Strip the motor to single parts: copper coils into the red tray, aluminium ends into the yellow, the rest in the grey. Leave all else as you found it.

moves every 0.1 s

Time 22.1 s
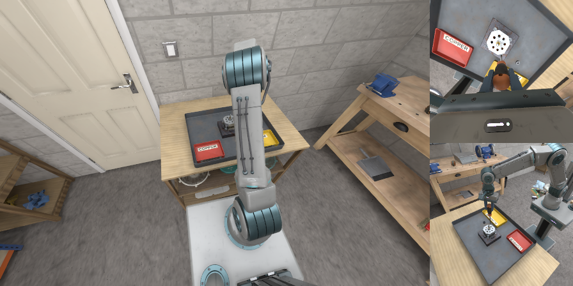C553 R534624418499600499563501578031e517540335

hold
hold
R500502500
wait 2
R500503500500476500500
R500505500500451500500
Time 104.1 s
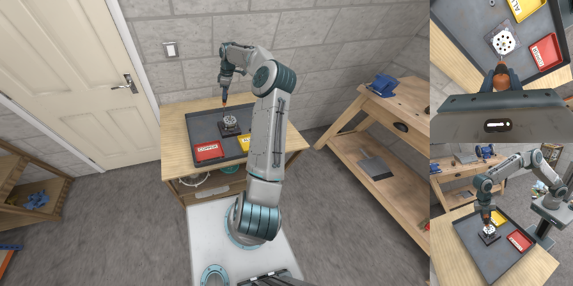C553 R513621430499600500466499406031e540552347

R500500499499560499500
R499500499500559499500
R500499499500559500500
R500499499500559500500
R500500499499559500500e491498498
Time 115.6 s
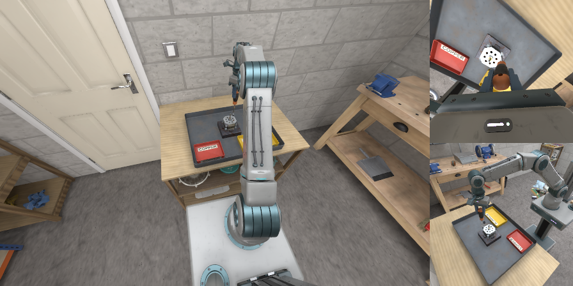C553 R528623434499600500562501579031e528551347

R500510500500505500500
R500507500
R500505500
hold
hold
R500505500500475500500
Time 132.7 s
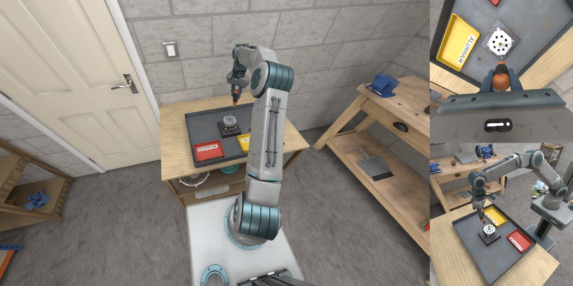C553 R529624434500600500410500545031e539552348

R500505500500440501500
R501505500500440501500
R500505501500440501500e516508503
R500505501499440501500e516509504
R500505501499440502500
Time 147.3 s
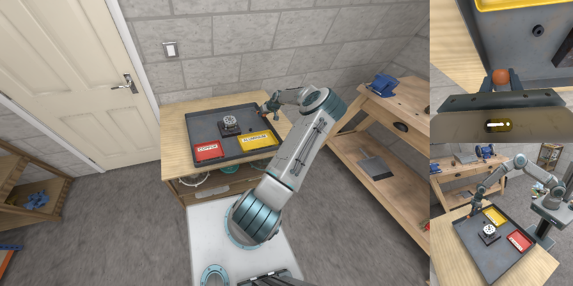C553 R580668440489590542403500475032e583570340

R503541485
R502532490
R501521494
R500514496
R500509498497500500513
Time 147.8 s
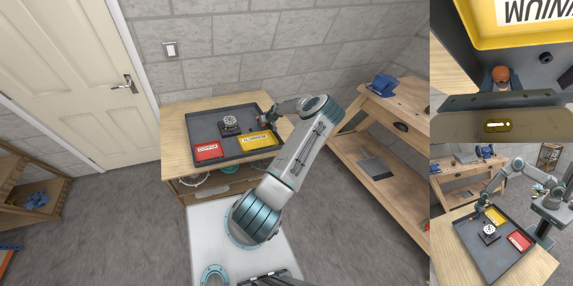C553 R581682436488590543403499475031e586576341

R500505498
hold
R500500500
hold
hold
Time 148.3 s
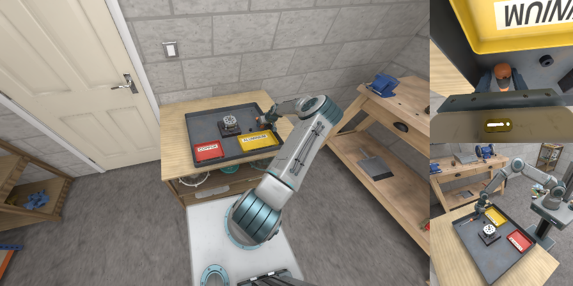C553 R581684435488591541403499475044e585577341

R500488500
R499475500
R496464499
R493461498499504500497
R488468496497517503500
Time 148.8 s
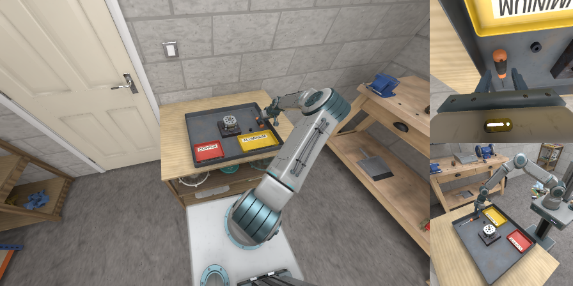C553 R579670435489591540403499477041e582567338

R483478493495531506500
R479485492494537507500
R477487491494539507495
R476488489494539507500
R475488489494539507497e456483505
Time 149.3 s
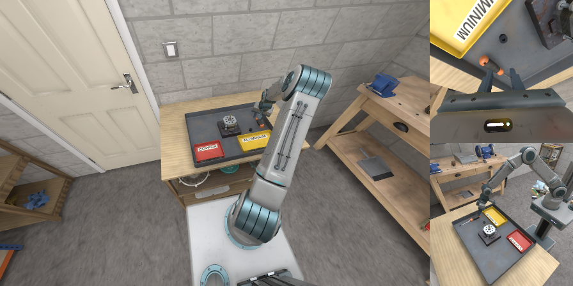C553 R568661430502594533410487542036e558552341

R474489489494539507500
R474489489494538507497
R473489488494538507500
R474488488494539507497
R474489488494539507500
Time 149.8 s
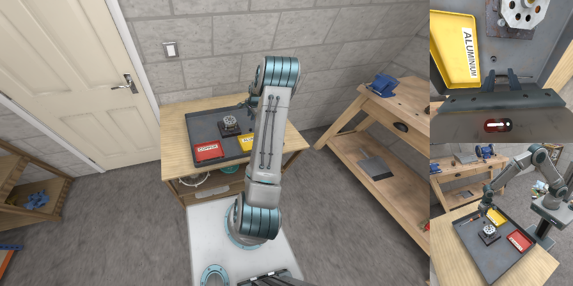C553 R554655423508598518464486592027e538546342

R473489489494538507497
R472489489494538507500
R473490490494538507500
R476496491495537507500e489501501
R480502492495533506500
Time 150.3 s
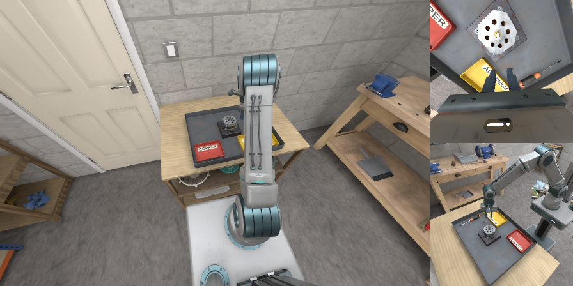C553 R540650417502600502535497593024e527545342

R487508494497520504500
R492513497499507501497
R496514498
R498511499
R499507500
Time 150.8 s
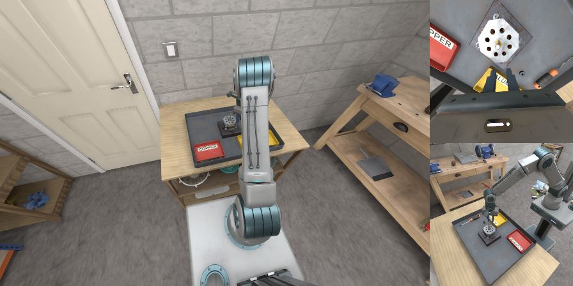C553 R535656415500600499552501586021e524548344

R500503500
R500501500
hold
hold
R500503500
R499507501500499500500
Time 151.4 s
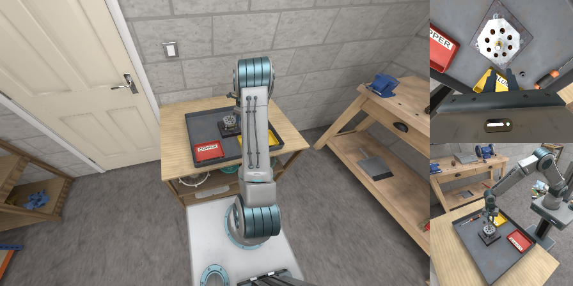C553 R535657416500600499552501586021e524548345

R498511502
R497513502500499500500
R498511501
R499508501
R499505501
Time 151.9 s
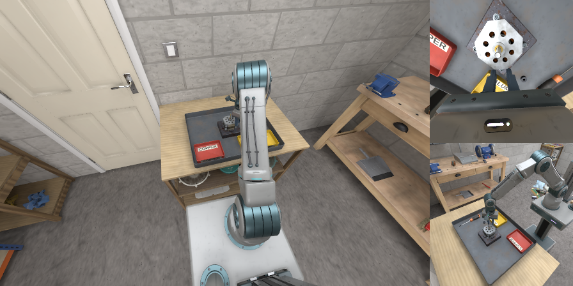C553 R534663416500600499550501586021e524551347

R499504501
hold
hold
R500499500500499500478
hold
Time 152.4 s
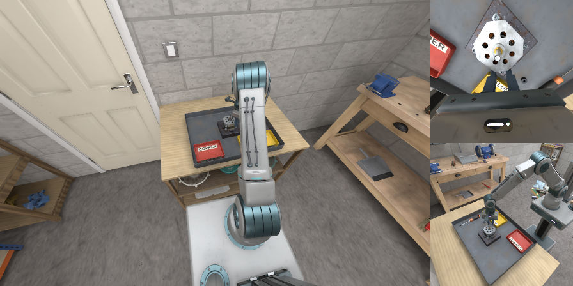C553 R534664417500600499550501587013e524552348

hold
R500500499
R500499499
R500496499
R500493499
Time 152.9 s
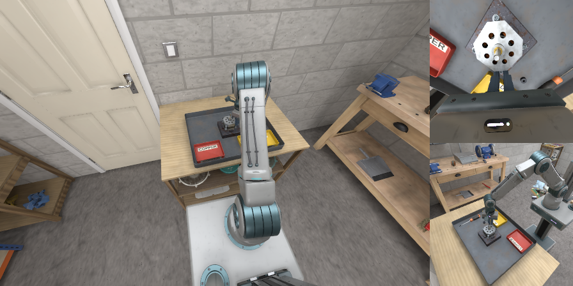C553 R534663416500600499550501587008e524552347

hold
R500498500
hold
hold
R501488500
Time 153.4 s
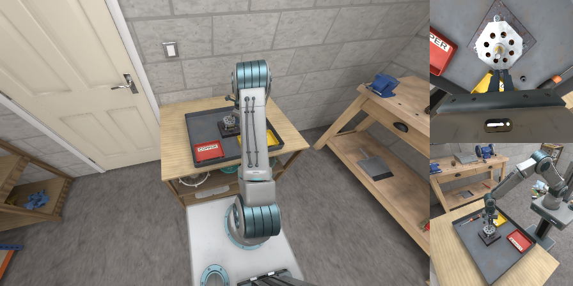C553 R534662416500600499550501587008e524551347

R501477501
R503473502
R506479504
R513496509
R518514513
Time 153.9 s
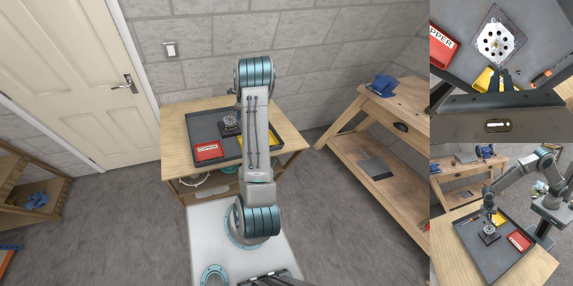C553 R537652419500600499550501587008e525548345

R522529515
R523537516
R519543513
R514544509
R507532504
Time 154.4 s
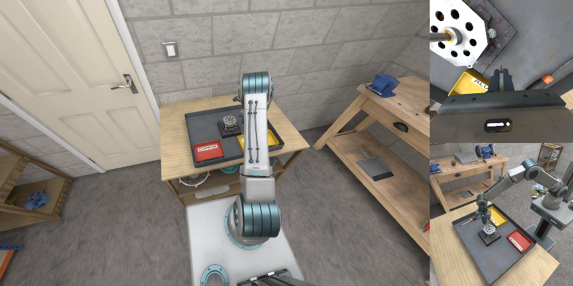C553 R547672426499600499550501587008e531564356

R502517502
R500507500
R499504499500500500514
R500502499
hold
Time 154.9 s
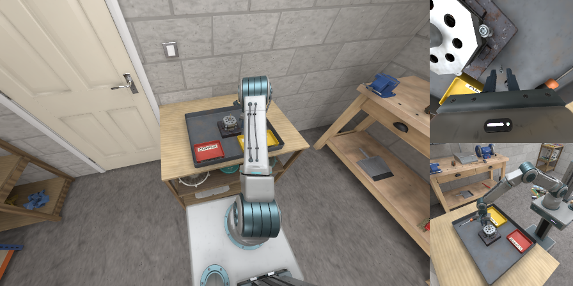C553 R548678426499600499550501587022e532567357

R500500500
hold
hold
hold
hold
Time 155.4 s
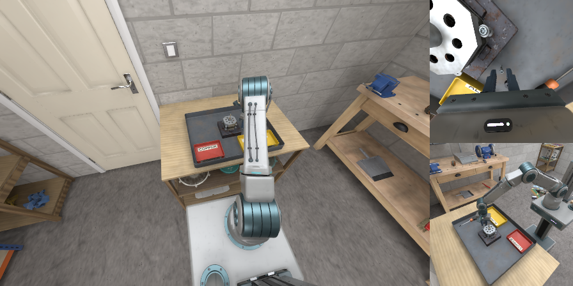C553 R548678426499600499550501587022e532567357

hold
R500498500
R499490501
R498481502500498500500
R494477504500485500500
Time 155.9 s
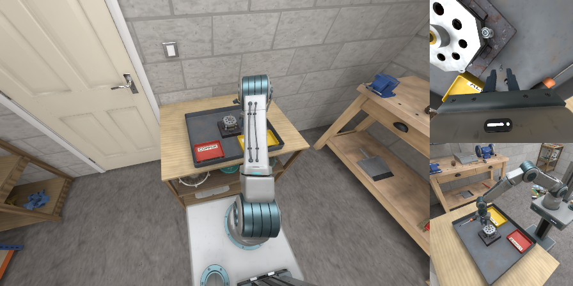C553 R547673427499600499549501587022e531565356

R489479506500470501500e507490493
R486481508500463501500
R485482509500461500500
R483483509501460500500
R483483509501460501500
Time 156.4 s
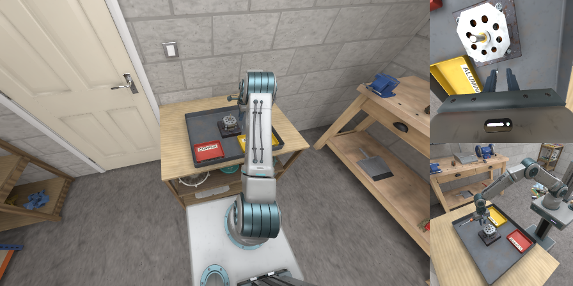C553 R540663431499600499484500599022e534562354

R485483509500460501500
R485483509500460500500
R484485509500459500500
R485487508500462500500
R490495506500473500500
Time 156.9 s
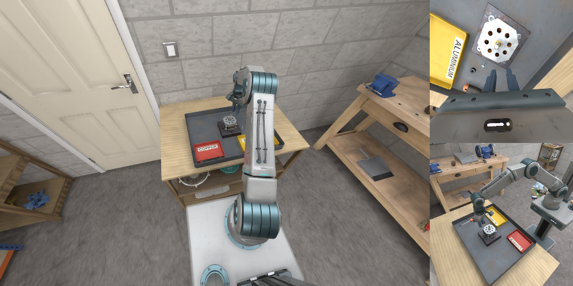C553 R531654435500600499421500561022e535562355

R494501503500486500500
R497505501500494501500
R498507500
R500506500
R500504500
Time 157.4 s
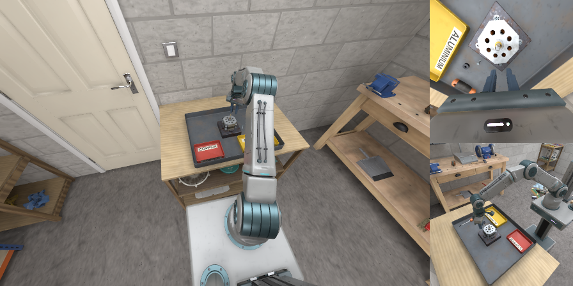C553 R530656436499600499413499549022e535564356

hold
hold
hold
R500503500
R500506499
R500510498500501499500
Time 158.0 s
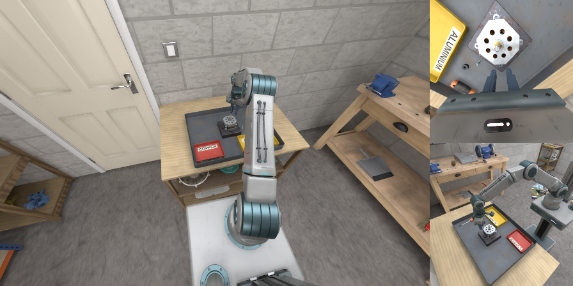C553 R530658436499600499413499550022e535565356

R499512497
R499512497
R499509498
R500505499
R500503500
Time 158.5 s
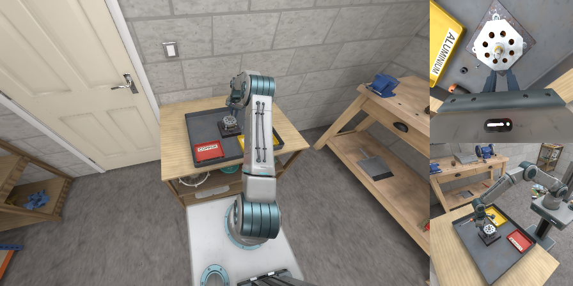C553 R529663435500600499414500550022e534566357

R500502500
hold
R499500500500500500478
hold
hold
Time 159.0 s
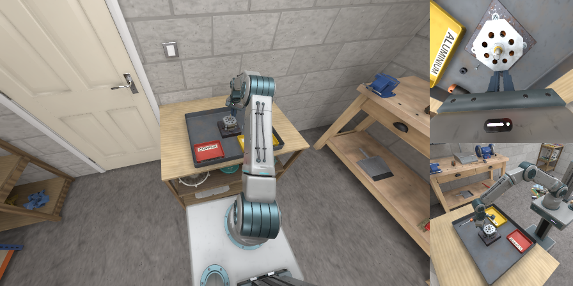C553 R529664435500600499414500551008e534566357

R500500499
R500499499
R500496499
R500493499
R500492500
hold
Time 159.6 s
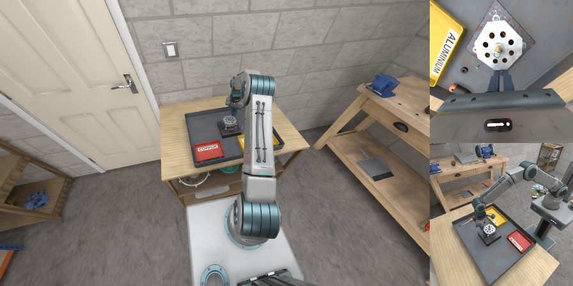C553 R529662435500600499414500550008e534565356

hold
hold
hold
hold
R500489500
R501477500
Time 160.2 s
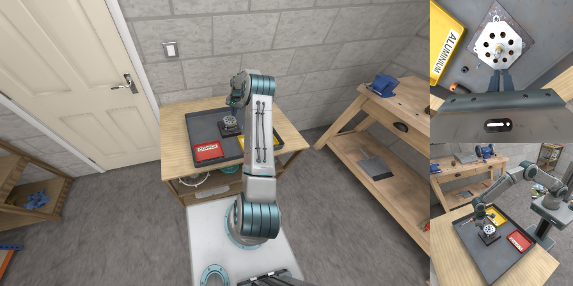C553 R529661435500600499414500550008e534564356

R504472500
R508478501
R516495504
R523513504
R527529505
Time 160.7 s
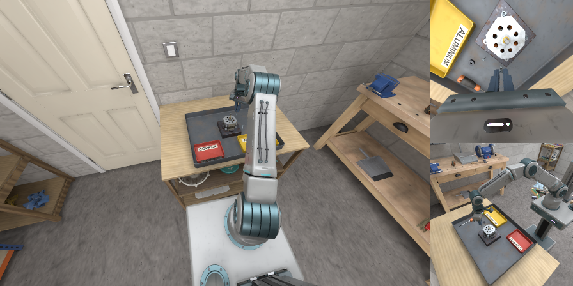C553 R535653436500600499414500550008e537563355

R526538505e518524510
R520544504e515526510
R513544502
R505532501
R502518500
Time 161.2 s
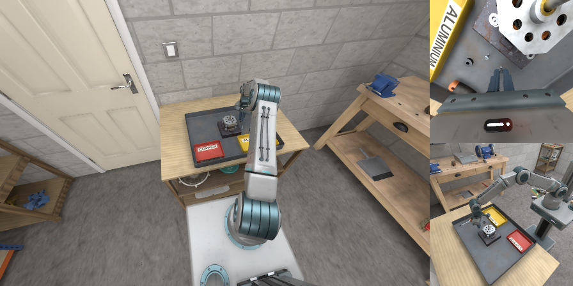C553 R545674438499600499414500550008e543576360

R501508500
R500504499500500500514
hold
R499500500
hold
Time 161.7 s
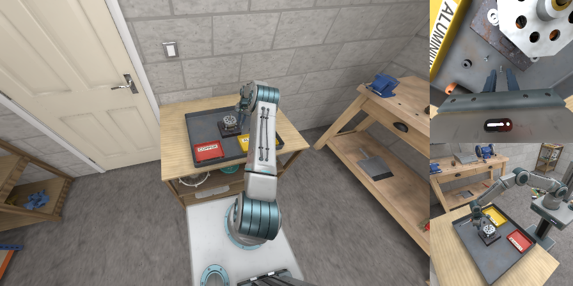C553 R545678438500600499414500550022e543578361

R500500500
hold
hold
hold
R500488500
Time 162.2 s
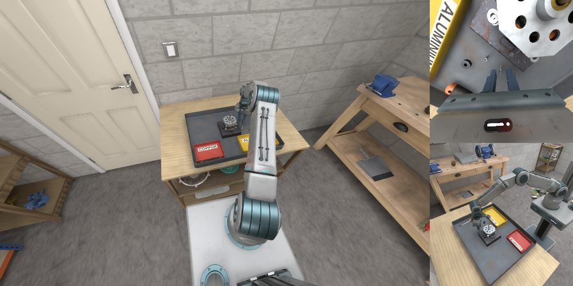C553 R545678438500600499414500550022e543578361

R498475500
R491464498500497500500
R484462497500492501500
R481468497500479501500
R479477496500466500500
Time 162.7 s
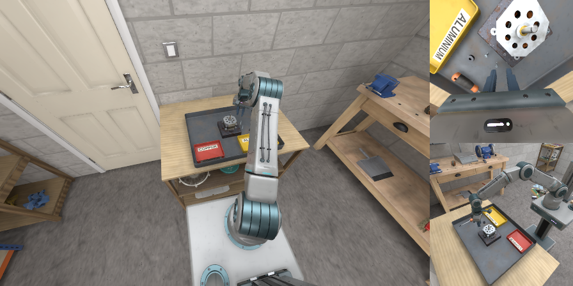C553 R539661437499600499407499536022e541567357

R476484495500461500500
R472487495500460500500
R471488495500460500500
R469489494500460501500
R469490493500461501500
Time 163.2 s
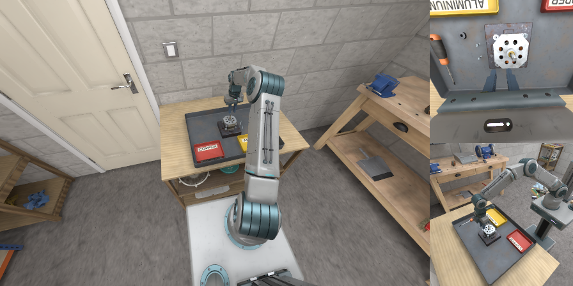C553 R524653434499600499407499462022e539562354

R470490494500461500500
R472494495500460500500
R476500495500463501500e501502501
R484507496500478501500e502504502
R491511498
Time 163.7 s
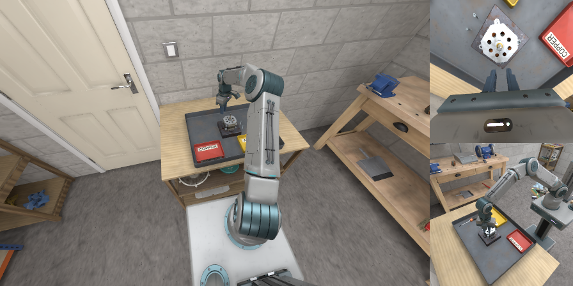C553 R511652431499600499449499414022e537562354

R495512499500499500500
R498510500
R500507500
hold
R500501500
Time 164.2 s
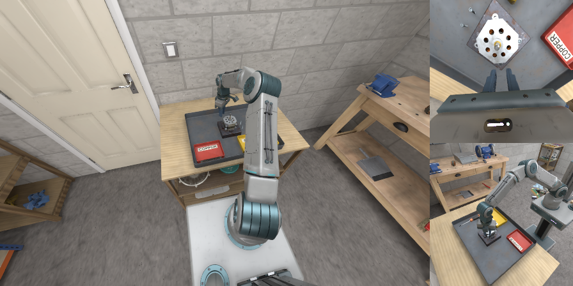C553 R509656431499600499449499414022e537563355

hold
hold
R501503500
R501507499
R502511499
R503512499
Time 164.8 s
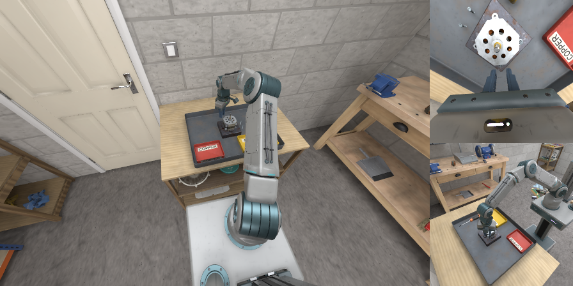C553 R510659431499600499449499414022e537565356

R503511499
R502508499
R501506499
R501504500
hold
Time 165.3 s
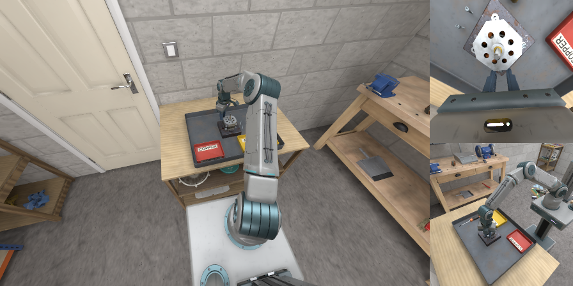C553 R511664431499600499449499414022e537566357

R500500500
R500500500501500500478
R500500500
R500499500500500500500
hold
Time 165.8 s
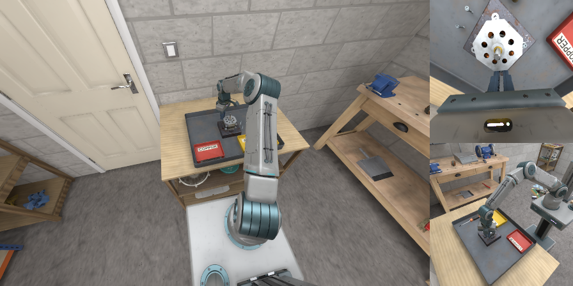C553 R511664431499600499449499414008e537566356

hold
R500496500
R500492500
R500492500
hold
hold
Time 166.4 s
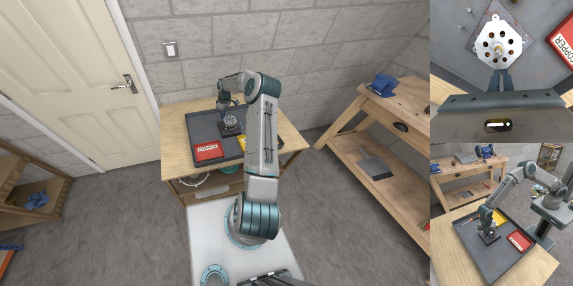C553 R511662431499600500449499414008e537565356

hold
hold
R500489499
R500477500
R497472499
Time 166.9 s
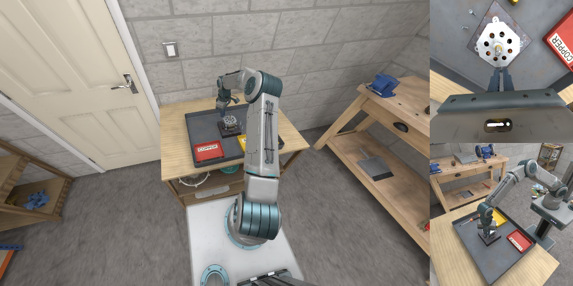C553 R511657431499600500449499414008e537563355

R492478497
R484494495
R478512493
R474528492
R474538492
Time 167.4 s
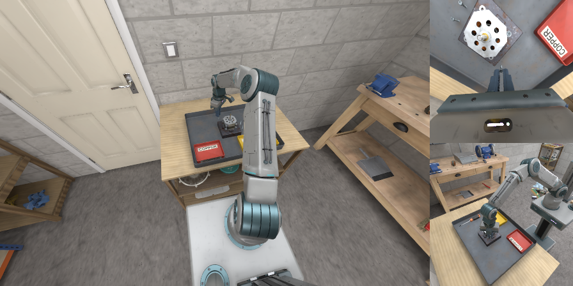C553 R502657428499600499449499414008e533562354

R480544493
R488544496
R494532498
R498517499
R500508500
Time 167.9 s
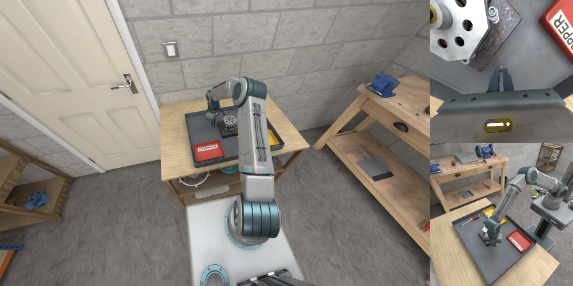C553 R495676425499600499449499414008e528570359

R501504500500500500514
R500502500
hold
hold
hold
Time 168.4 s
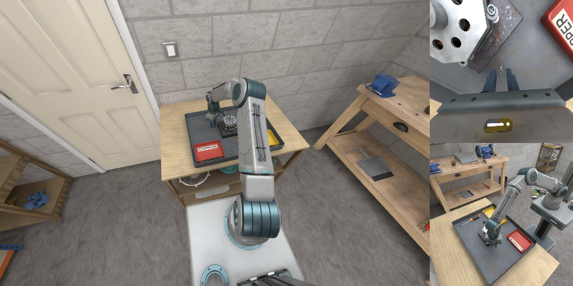C553 R495677426499600499449499414022e528571359

hold
hold
R501489499e505495498
R503479498500497500500
R508475495500485500500
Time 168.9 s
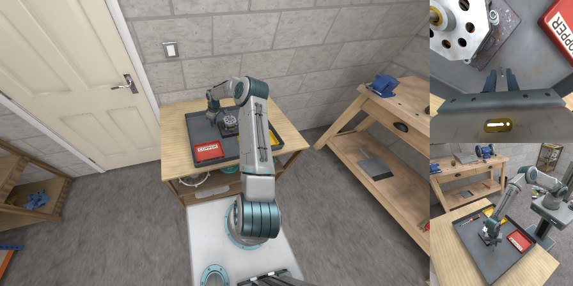C553 R496673425499600499451499413022e530568358

R512477492500472500500
R515480489500463501500
R517482487500460501500
R517482486500459500500
R517482486500459500500
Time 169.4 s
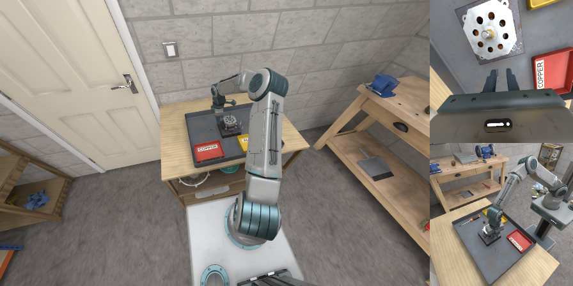C553 R504662419499600499515499401022e541560352

R518482486500459501500
R518483487500459501500
R517485487501459500500
R515488488501461500500e524496489
R511495492500473500500
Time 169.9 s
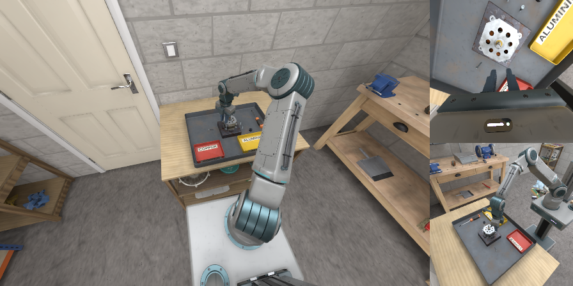C553 R513653412500600500580500439022e555554345

R507504496499487500500
R502508498499495500500
R500508498
R501506499
R500503500
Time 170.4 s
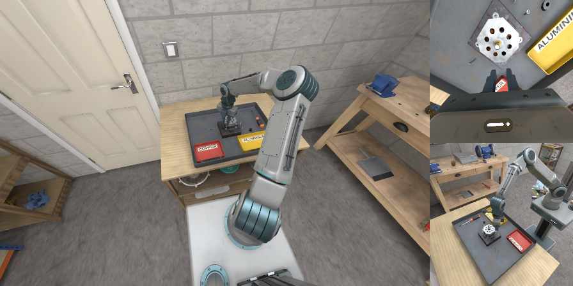C553 R515656411500600499587500450022e557556345

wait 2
R500501500
hold
R500500500
hold
R500501500
